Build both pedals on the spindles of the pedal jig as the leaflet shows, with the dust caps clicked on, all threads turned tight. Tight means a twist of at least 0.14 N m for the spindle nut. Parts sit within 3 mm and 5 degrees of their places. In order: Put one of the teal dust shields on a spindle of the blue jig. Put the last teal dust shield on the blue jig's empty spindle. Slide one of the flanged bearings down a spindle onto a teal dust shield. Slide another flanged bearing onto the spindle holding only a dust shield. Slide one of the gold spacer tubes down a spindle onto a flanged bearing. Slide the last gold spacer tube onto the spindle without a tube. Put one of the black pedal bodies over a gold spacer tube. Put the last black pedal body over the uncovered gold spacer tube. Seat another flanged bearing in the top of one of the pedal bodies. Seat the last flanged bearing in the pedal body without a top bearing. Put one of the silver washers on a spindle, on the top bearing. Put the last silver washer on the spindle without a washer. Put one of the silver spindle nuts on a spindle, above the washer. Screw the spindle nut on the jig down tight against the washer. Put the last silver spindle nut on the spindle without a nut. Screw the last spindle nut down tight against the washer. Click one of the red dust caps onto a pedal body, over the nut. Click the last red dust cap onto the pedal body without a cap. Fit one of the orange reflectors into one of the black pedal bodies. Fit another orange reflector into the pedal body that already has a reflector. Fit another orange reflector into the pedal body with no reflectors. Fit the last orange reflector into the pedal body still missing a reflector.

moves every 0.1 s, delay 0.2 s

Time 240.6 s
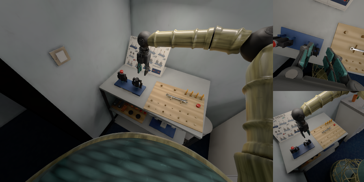C550 R513620402500600501587501450043e606539335

R548512478
R548512477
R548512477
R548511478
R548512478
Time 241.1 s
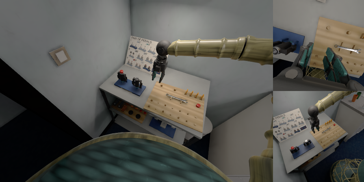C550 R542627388499600501587501450043e635541317

R548511478
R548511478
R548511478e533512463
R548511478
R548512477
